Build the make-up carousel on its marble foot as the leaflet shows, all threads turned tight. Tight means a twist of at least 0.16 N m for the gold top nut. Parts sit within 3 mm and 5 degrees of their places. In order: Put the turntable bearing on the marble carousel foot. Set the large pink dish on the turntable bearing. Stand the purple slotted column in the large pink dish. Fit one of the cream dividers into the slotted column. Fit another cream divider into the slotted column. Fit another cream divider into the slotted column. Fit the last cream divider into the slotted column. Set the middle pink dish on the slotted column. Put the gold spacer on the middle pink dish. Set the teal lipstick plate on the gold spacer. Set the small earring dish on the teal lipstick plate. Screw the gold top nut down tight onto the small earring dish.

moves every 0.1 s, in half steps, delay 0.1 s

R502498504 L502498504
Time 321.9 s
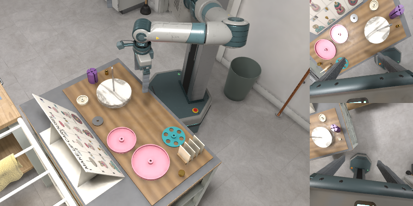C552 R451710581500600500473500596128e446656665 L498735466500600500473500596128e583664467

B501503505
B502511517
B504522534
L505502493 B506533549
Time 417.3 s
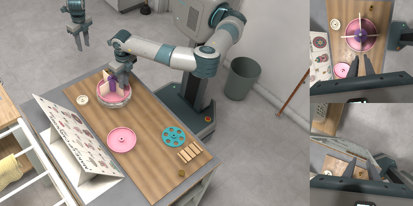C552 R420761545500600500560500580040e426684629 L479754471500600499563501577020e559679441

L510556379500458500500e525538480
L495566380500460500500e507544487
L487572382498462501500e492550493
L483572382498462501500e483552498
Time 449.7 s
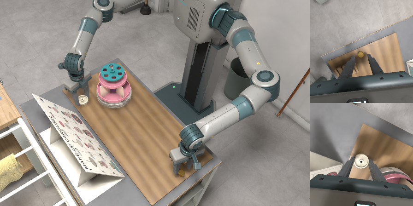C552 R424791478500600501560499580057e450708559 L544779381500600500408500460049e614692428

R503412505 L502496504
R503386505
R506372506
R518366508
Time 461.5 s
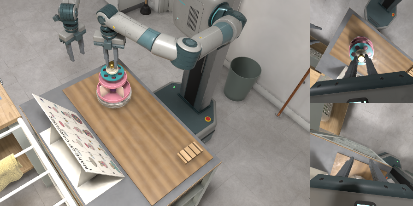C552 R415762527500600500560500580060e427686612 L464737489500600500597500478028e540680452

L504500498500634500500
L502500499500634500500e496516500
L502500499501632502500
L502500499501632502500
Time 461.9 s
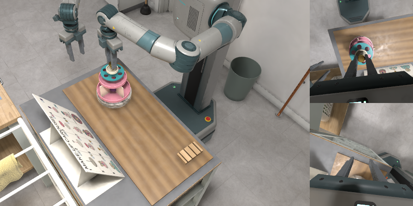C552 R415762527500600500560500580060e427686612 L464737489500600500552500415028e539683452

L502500499500624500500
L503500501500588500500
L503500501501546502500
hold
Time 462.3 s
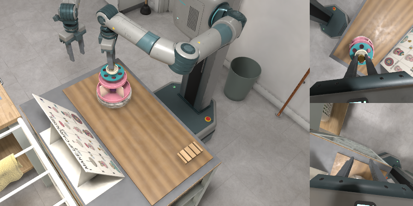C552 R415762527500600500560500580060e427686612 L464737489500600500483500401027e539685452

hold
L503500501500500500500
L503500501500498500512
L503500501500484500500e499492503
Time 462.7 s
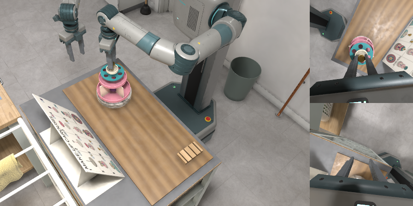C552 R415762527500600500560500580060e427686612 L464737489500600500476500403027e539686452

L503498501500464500500
L504496500500426500500
R503496501 L503496501500394500500
L503498501501372502500
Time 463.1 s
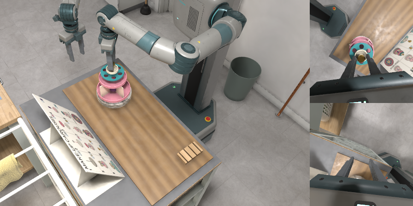C552 R415762527500600500560500580060e427686612 L464737489500600500495500400039e539684452

L503498501500364500500e502484504
L503498501500360500500
L503496501500360500500
L503496501500360500500
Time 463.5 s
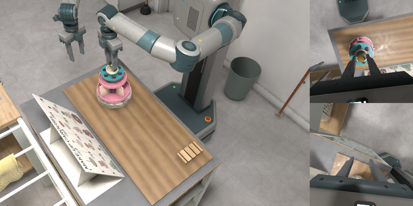C552 R414762527500600500560500580060e427686612 L464737489500600500567500426040e540682452

L503498501500362500500e502484504
L504500498500362500500
L504498500500362500500
L503498501500360500500e500484504
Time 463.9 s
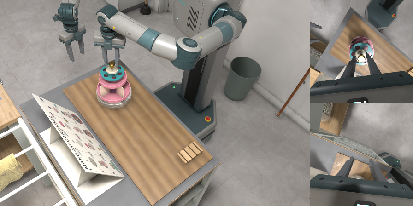C552 R414762527500600500560500580060e427686612 L464737489500600500600500500040e540679453

L503498501500360500500
L503498501500360500500e501480506
L503498501500360500500
L503498501500362500500e502476508
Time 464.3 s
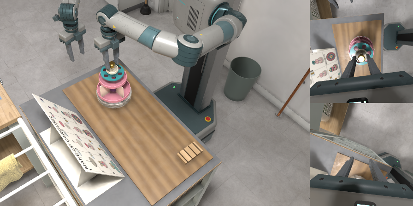C552 R414762527500600500560500580060e427686612 L464737489500600500567500574040e541675453

L503498501500362500500
L503496501501362502500
L503498501501360502500e503474510
L503498501501360502500
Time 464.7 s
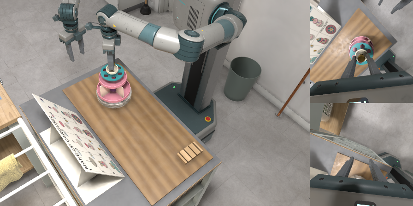C552 R414762527500600500560500580060e427686612 L464737489500600500490500600040e542671454

L503498501500360500500
L503498501502360499500e498476513
L503498501502362499500
L503498501501362502500
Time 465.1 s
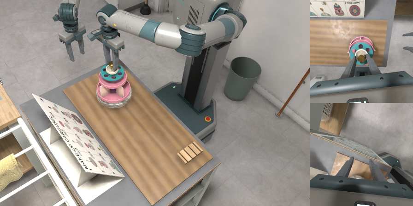C552 R415762527500600500560500580060e427686612 L464737489500600500419500559040e542666456

L503498501500362500500e500470518
L504498500500360500500
L503496501500368500500
L503498501501406502500
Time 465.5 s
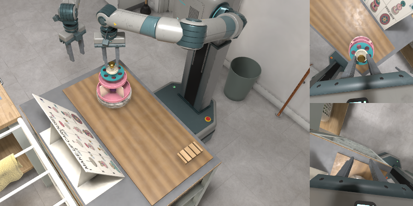C552 R415762527500600500560500580060e427686612 L464737489500600500402500480040e543660459

L503498501
hold
L504498498500498500500
hold
